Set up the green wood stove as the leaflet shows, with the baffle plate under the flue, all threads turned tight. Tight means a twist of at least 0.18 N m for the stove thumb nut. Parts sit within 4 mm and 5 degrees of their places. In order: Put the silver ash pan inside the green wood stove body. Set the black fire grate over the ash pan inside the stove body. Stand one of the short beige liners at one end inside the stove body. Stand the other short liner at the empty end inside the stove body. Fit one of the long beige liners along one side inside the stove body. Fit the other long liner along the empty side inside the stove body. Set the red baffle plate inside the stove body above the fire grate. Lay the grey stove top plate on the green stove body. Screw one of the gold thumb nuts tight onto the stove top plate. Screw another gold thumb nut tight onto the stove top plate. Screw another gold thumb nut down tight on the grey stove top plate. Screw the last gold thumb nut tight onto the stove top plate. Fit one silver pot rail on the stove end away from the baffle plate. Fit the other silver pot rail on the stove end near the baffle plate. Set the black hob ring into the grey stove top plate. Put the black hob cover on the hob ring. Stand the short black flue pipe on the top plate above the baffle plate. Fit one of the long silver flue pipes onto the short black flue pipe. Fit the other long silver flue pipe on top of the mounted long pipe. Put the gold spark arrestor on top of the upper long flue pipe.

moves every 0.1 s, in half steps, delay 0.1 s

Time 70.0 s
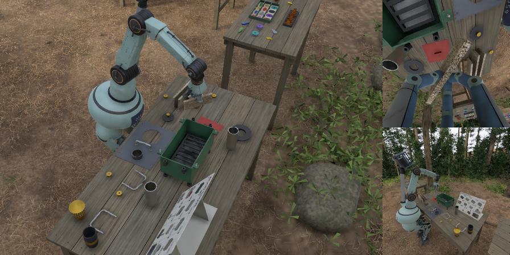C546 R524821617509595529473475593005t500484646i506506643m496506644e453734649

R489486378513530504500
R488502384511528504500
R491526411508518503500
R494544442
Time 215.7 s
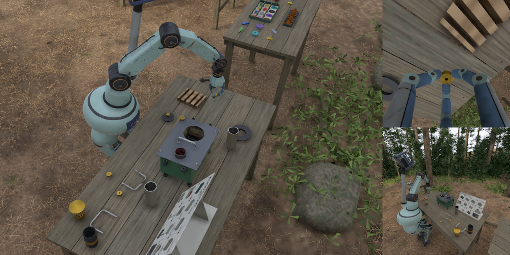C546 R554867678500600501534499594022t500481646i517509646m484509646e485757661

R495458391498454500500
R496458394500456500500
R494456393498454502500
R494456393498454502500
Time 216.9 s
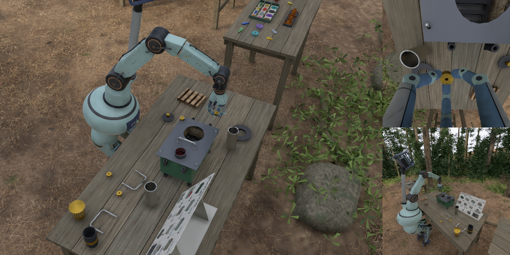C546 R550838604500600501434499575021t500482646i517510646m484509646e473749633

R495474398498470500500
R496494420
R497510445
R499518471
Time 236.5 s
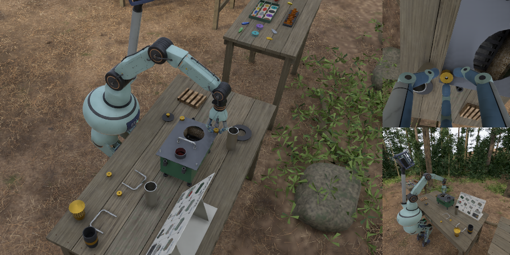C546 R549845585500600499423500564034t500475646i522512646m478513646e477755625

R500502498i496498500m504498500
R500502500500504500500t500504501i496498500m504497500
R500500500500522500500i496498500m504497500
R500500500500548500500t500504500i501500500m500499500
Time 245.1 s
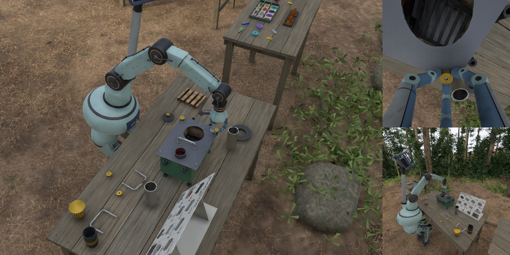C546 R549846585499600501549500587024t500480647i518510648m482510648e477756624

Rt500506497i491495496m509495496
Rt500510495i485491492m515491492
Rt500513494i481489490m519489490
Ri482490490
Ri482491490m518491490
R500500500500512500500
R500500500500534500500
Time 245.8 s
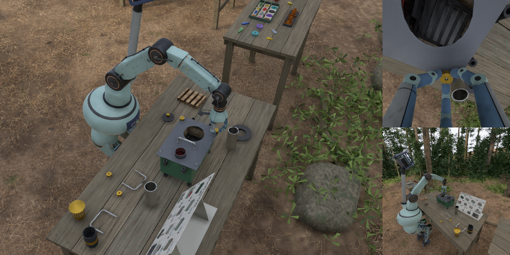C546 R549846585499600501550500587021t500482646i517508647m483509647e477756624

R500500500500560500500
R500500500500586500500
R500498500500604500500i481493491
R500498500500608500500
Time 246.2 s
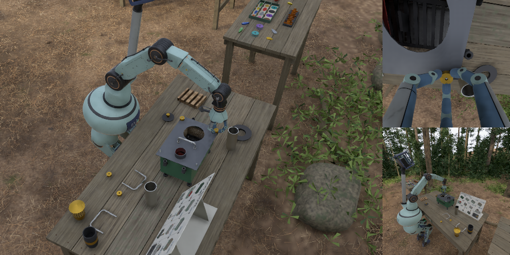C546 R549846585499600501580500560021t500482646i517508647m484510647e477756624

R500500500500608500500
R500500500500608500500
R500498500500610500500
R500498500500610500500i481494490m516489491
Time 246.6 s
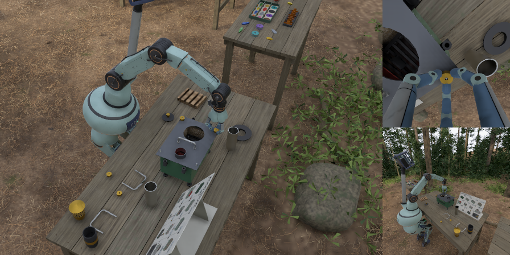C546 R549846585500600501599500483021t500482646i517508647m484510646e477756624

R500500502500610500500
R500500502500610500500
R500498500500610500500
R500498500500610500500
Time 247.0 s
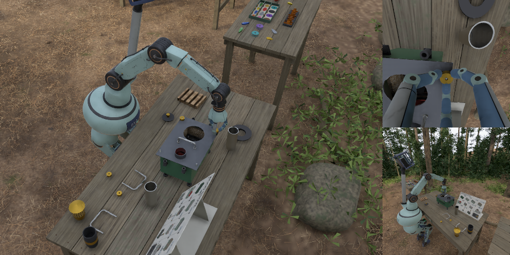C546 R549846585501600501556500417021t500482646i516509647m484509647e476755624

R500498500500610500500
R500498500500610500500
R500498500500610500500
R500498500500608500500
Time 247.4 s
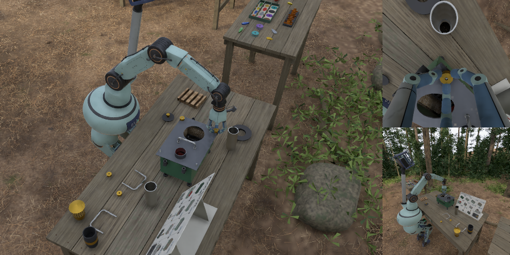C546 R549846585501600500468500405021t500482646i517508647m484510647e476755625

R502498500500602500500
R502498500500594500500i479497491m514485491
R500498500500580500500
R500498500500566500500i478501491m511480491
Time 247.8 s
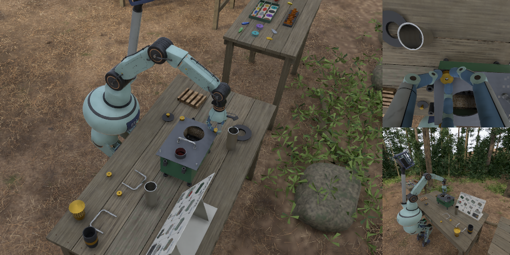C546 R549846585501600500417500444021t500482646i518505646m487514646e477755625

R498498502500552500500i479504491m510478490
R500498502500538500500i479505492m509476490
R499498504500526500500
R499498504
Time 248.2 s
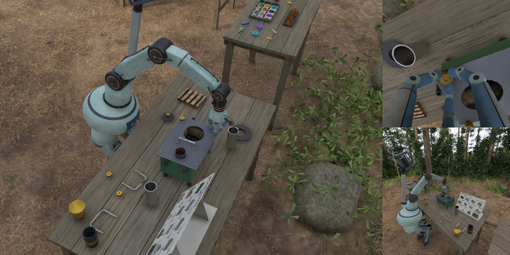C546 R549846584500600499402500480020t500483646i516503646m487516646e477755624

R499498504500504500500
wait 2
Rt500506497i490501496m506488495
Rt500499500i499500500m501500500
Rt500498500i502501500m498501500
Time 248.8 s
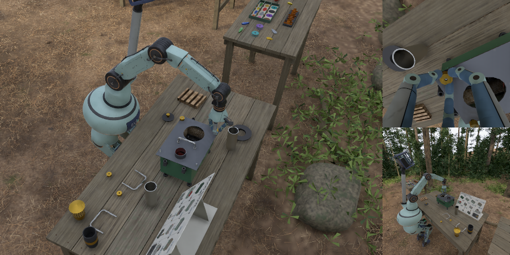C546 R549846585500600499401500485021t500482646i517503646m488516646e477755625

Rt500496500i503503500m495501500
Rt500494500i505507500m492501500
Ri505508500m491498500
Ri503509500m494497500
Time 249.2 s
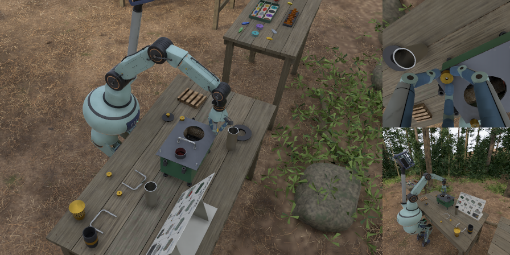C546 R549846585501600499401500486031t500477646i522506646m483517646e477755625

Ri500505500m497496500
R500500500500488500500
R500502500500468500500
R500502500500442500500m500499500
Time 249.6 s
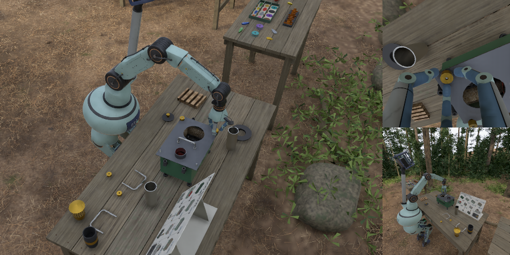C546 R549846585501600499402500479035t500475646i523513646m478514647e476755625

R500500500500416500500
R500500500500414500500
R498500500500430500500
R498500500500456500500
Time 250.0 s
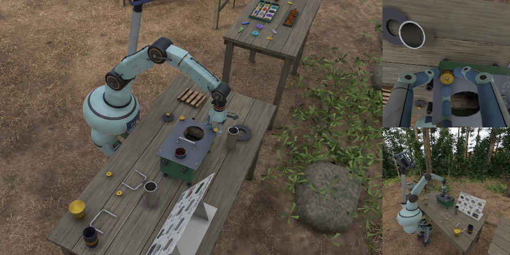C546 R549846585501600500429500429035t500475646i523513646m478513646e476755625

R500500500500480500500
hold
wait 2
Rt500504500i497498500m504497500
hold
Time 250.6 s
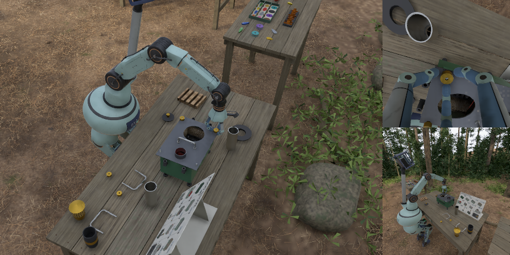C546 R549846585501600500440500420035t500475646i522513646m478513647e476755625

Rt500504500i497498500m504497500
Rt500504500i497498500m504497500
Rt500504500i497499500m504498500
Rt500504501i497499501m501500500
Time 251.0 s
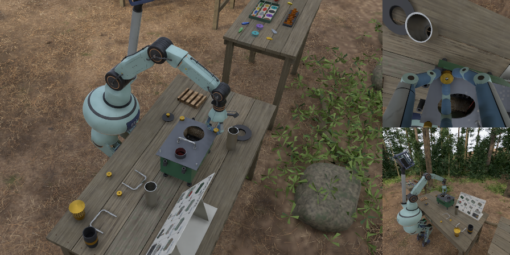C546 R549846585501600500440500420026t500480646i519511646m482510647e476755625

Rt500501500i499500500m502499499
Rt500505498i493496497m508495496
Rt500509494i488493493m515491492
Rt500508495i489494494m513493493
Rt500508496m512494494
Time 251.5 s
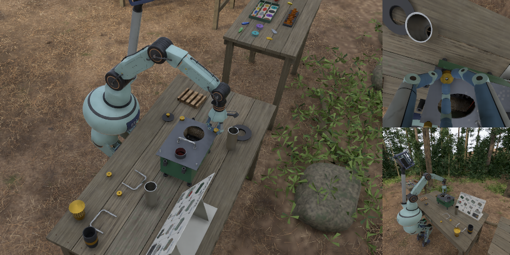C546 R549846585501600500440500420022t500482646i517510646m483509646e476755625

hold
R500498500500506500500
R500498500500514500500
R500498500500526500500
R500498500500538500500
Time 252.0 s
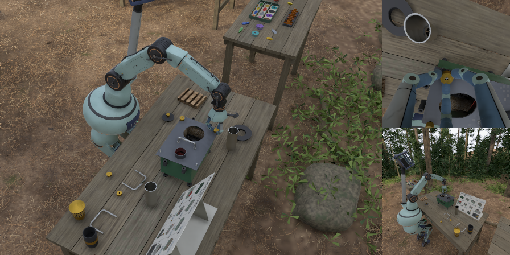C546 R549846585501600500436500423022t500482646i517509646m484509646e476755625

R500498500500538500500
R502498498500530500500i489497495m510491495
R502498498500522500500t500509496i486497494m510489493
Rt500510496i485497494m512487493
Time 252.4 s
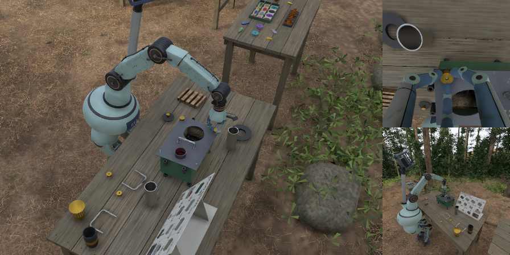C546 R549846585500600500419500442021t500482646i518507646m486512646e477755625

Rt500511495i483497493m513485491
hold
Ri483498493m513484491
R500498500500504500500m512484491
R500498500500512500500
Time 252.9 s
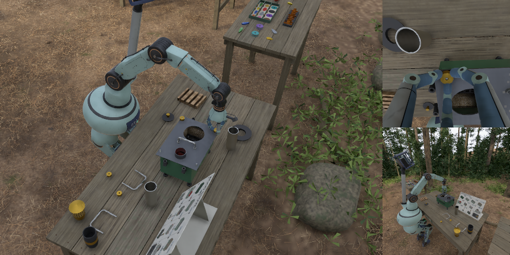C546 R549846585500600500416500446021t500483646i518507645m485512646e477755625

R500498498500522500500i482499493m512483491
R500498498500530500500
R500498500498532500500
R500500500498528500500i482501492m510481491
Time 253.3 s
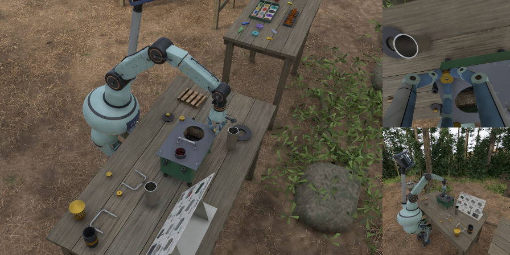C546 R549846585500600500408500460021t500482646i518506645m486512646e477755625

R500500500500518500500
Ri482503493m510479491
hold
R500498502500502500500i483504494
hold
Rt500506498i493500498m507491496
Rt500499500i500499500m501500500
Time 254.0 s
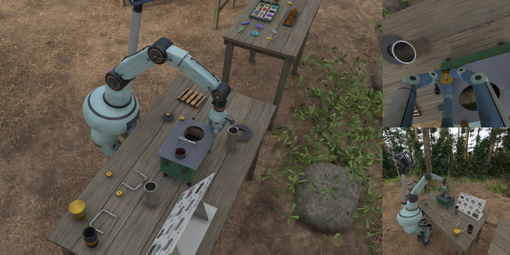C546 R549846585500600499405500470021t500482646i517506645m485513647e477755625

Rt500498500i502501500m498501500
Rt500496500i503503500m495501500
Rt500489500i508508500m488503500
Rt500489500i509510500m488502499
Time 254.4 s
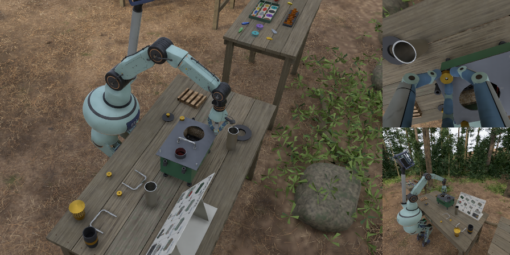C546 R549846585500600499404500470026t500480646i520506646m484515647e477755625

Rt500492500i506507501m491501500
Rm496500500
Rm499499500
hold
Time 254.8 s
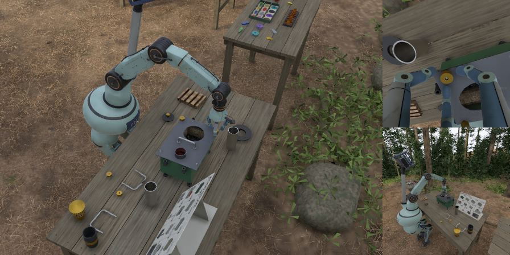C546 R549846585500600499404500471046t500469646i527515647m473516646e477755625

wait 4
R500492500
R500480500
R496454497500494500500
R489424492500480500500
R469412480500468500500
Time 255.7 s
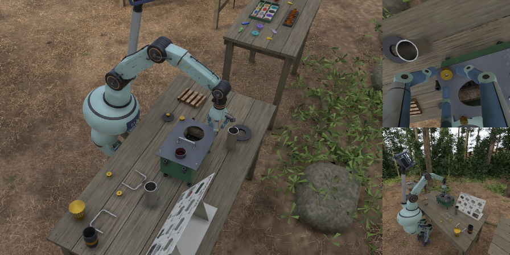C546 R549841585500600499405500469046t500469646i527515647m473516646e475754625

R443420466500462500500
R421442454500458500500
R404466445500456502500
R400490442500458502500
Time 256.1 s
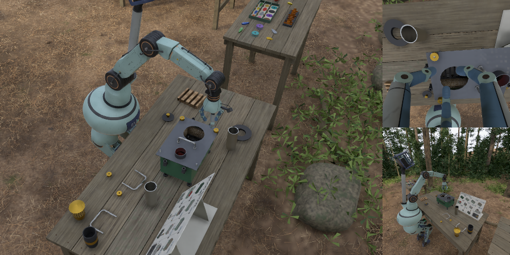C546 R537824578501600499417500444046t500469646i527515647m473516646e466746626

R399506440502458502500
R397516439500456502500
R399522440500456502500
R399524440500458502500
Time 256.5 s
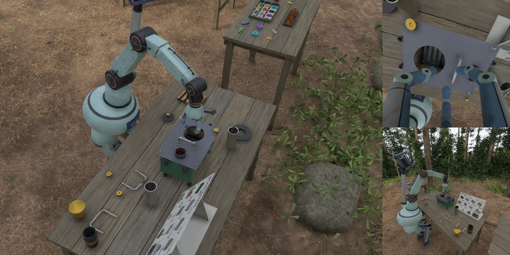C546 R516824565501600500439500421046t500469646i527515647m473516646e456741625

R401524440500458502500
R401526440500456502500
R400526442500456502500
R400526442500458500500
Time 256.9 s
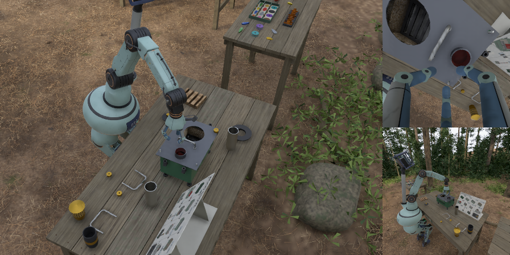C546 R491831550500600500471500404046t500469646i527515647m473516646e449740621

R398526442500456500500
R399526440498456502500
R399526440498458502500
R401528440500458502500
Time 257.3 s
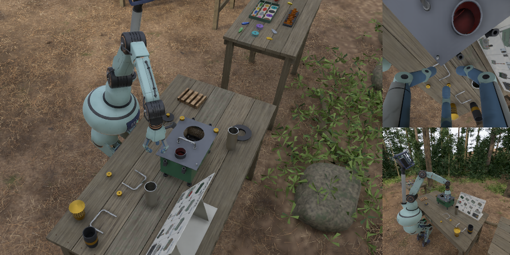C546 R472835539501600500499500400046t500469646i527515647m473516646e445741615

R400532442500456502500
R402538442500456502500
R406546445500456502500
R410558446498456502500
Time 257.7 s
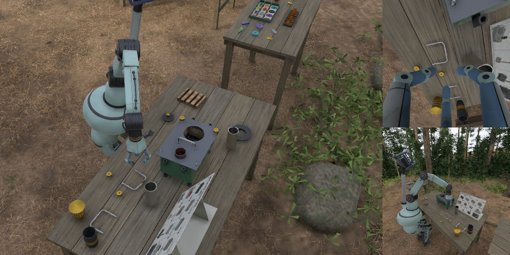C546 R451842527501600501530500405046t500469646i527515647m473516646e440745605

R421570452498458500500
R432586460500468500500
R448600471500486502500
R471592483
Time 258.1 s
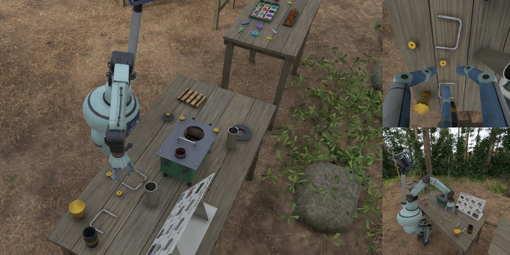C546 R432860515501600501557500418046t500469646i527515647m473516646e433757589

R487574494
R496544497
R500526500
R502512500
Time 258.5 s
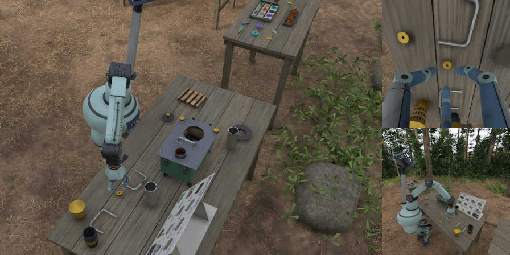C546 R429874513500600501557501418046t500469646i527515647m473516646e432762584

hold
hold
hold
R500516500
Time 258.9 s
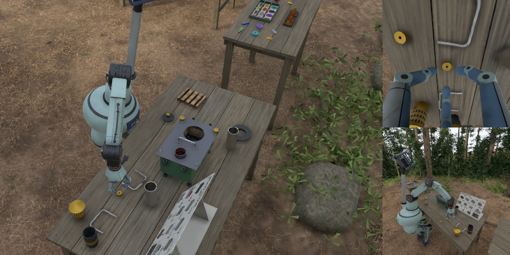C546 R429875513500600500557500418046t500469646i527515647m473516646e433762584

R500534500
R500546500500498500500
R500550502
R500544500
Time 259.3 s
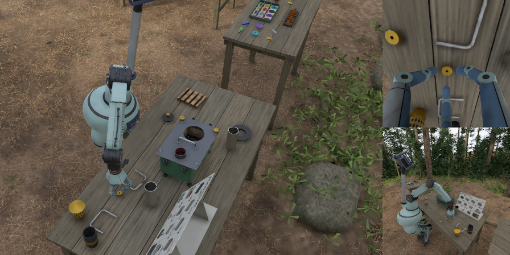C546 R429884513500600500558500418046t500469646i527515647m473516646e433767581

R500536500
R500524500
R500514500
R502506500
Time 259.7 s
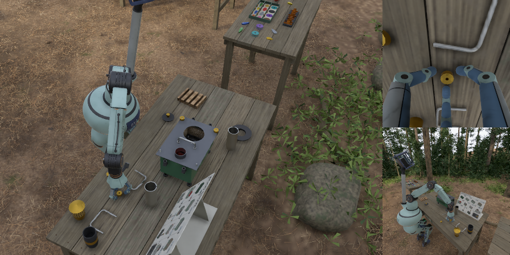C546 R429890513500600500558500418046t500469646i527515647m473516646e433770578

R502502500
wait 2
Rt500504500i495498500m504498500
hold
Rt500504500m504498500
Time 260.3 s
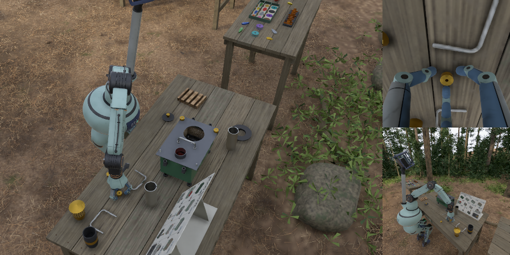C546 R429890513500600500558500418045t500470646i527515647m474515646e433770578

Rt500504500i495498500m504498500
Rt500504500i496498500m504498500
Rt500504500i496497500m504498500
Rt500504500i496497500m504497500
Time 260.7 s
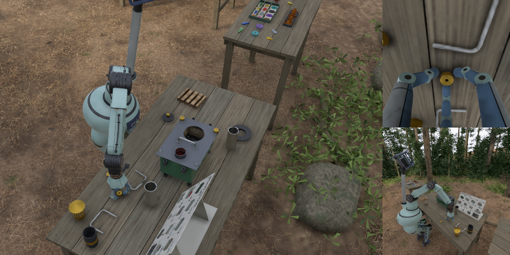C546 R429890513500600500558500418032t500476646i520512647m479512646e433770578

Rt500504500i496497500m504497500
Rt500504500i495498500m504497500
Rt500504501i499500500m499500500
Rt500499500i498500499m501500499
